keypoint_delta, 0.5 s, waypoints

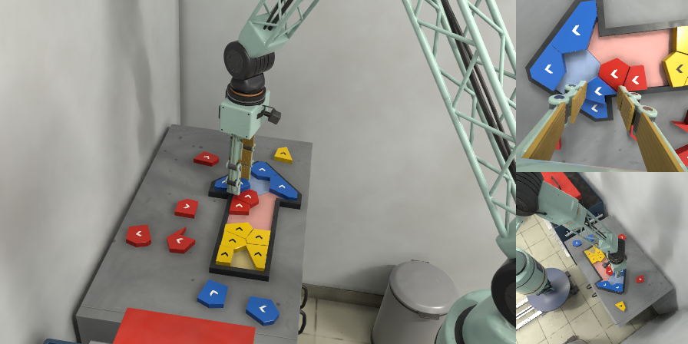R 15 824 1064, -1 100 0, -36 0 -93, 58. Base. Camera 886, 5 60 80, 100 -8 0

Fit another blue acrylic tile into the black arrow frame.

R500509500503501510496501491 B500500500
